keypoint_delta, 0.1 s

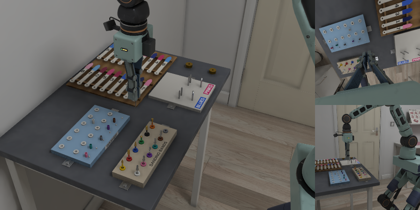R -49 564 781, -1 100 1, 42 0 91, 3. Base. Camera 686, 1 61 79, 100 -2 0

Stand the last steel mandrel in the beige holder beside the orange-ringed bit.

R543502480504499503501499495
